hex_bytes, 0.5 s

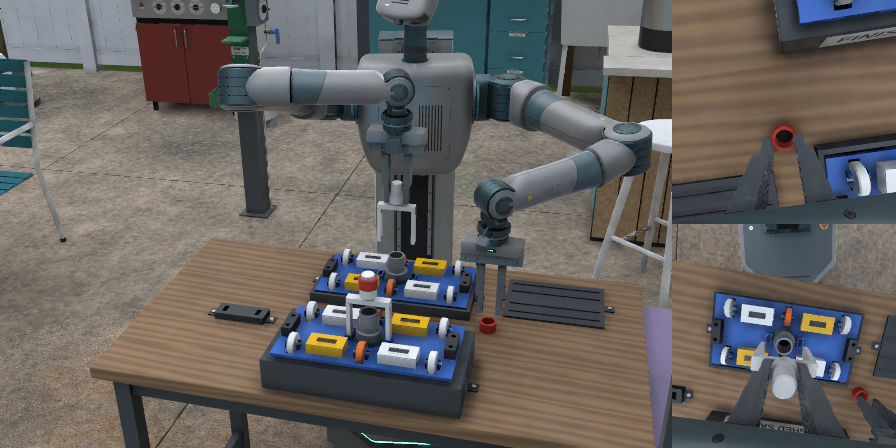R 113 750 1682, -1 100 0, 96 1 -28, 33. L 302 936 1495, 0 100 0, -96 0 28, 28. Base. Camera 994, -2 44 90, 100 4 0

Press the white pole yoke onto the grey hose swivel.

7FE800AD8800800800FFA800800800800800800C8C800800800
